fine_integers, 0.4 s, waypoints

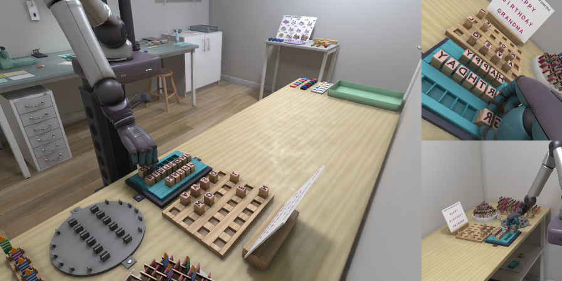R 490 -194 48, 1 0 -100, 100 3 1, 13, tips 15 27 124, 15 66 125, 7 45 63, -10 42 56, -22 42 51. Camera 1024 -537 503, -55 66 -51, 76 65 2
49001,-19371,4775,21800,22516,20,1306,1495,2739,12378,1530,6575,12518,693,4515,6291,-969,4207,5624,-2195,4206,5066

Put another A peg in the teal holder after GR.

52470,-19418,7110,21792,22523,26,1354,1505,2673,12383,1531,6601,12516,643,4294,7099,-966,4076,6205,-2148,3993,5527
